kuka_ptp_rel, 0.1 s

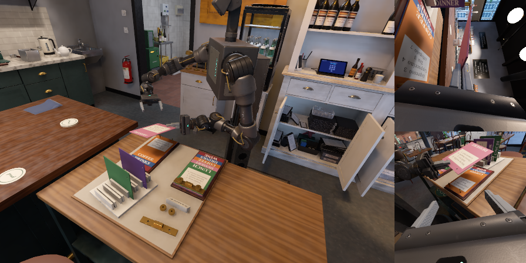R joints 59 35 -78 84 -44 36 -148, 506 -52 1004, -23 91 -35, 96 26 4, 110. L joints -19 7 -51 121 60 4 -120, 405 168 1000, 98 20 1, 4 -24 97, 2. Torso joints 860. Base. Camera 405 1101 1546, -15 -84 -52, -99 14 6

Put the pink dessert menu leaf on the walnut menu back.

L: PTP_REL {A1 -0.22, A2 -3.20, A3 0.32, A4 -3.37, A5 1.27, A6 2.04, A7 3.47}
L: GRIP(0.1)
